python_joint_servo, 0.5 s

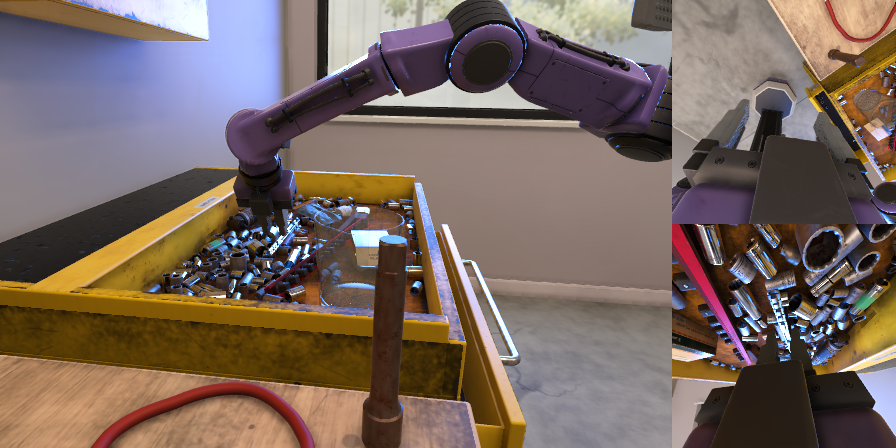R joints 114 18 -41 57 19 -74 -63, 463 -671 63, -35 -40 -85, 76 -65 0, 20. L joints 142 -14 39 43 28 -123 79, 526 -28 351, 0 0 -100, 0 -100 0, 94. Torso joints 720. Camera 795 33 307, -53 -80 -30, -84 55 2
right.servo_j([1.987, 0.319, -0.721, 0.994, 0.332, -1.298, -1.099])
right.gripper.move(0.020)
left.servo_j([2.475, -0.237, 0.680, 0.744, 0.491, -2.145, 1.379])
left.gripper.move(0.094)
torso.move(0.720)

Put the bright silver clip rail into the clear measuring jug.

right.servo_j([1.904, 0.323, -0.715, 0.969, 0.311, -1.259, -1.074])
